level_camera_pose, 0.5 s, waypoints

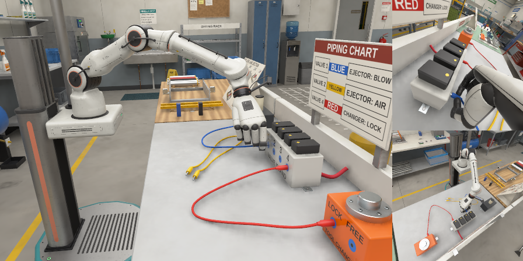R 217 420 966, 18 98 9, 4 8 -100, 0, tips 24 52 154, 26 80 156, 9 64 89, -14 60 79, -31 59 72. Base. Camera 460, -1 34 94, 100 3 0
R554605491518598509504508400000t500500500i500500500m500500500r500500500l500500500 B500500500

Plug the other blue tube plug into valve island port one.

R558604493518598509504508400000t504524487i505476486l501500500
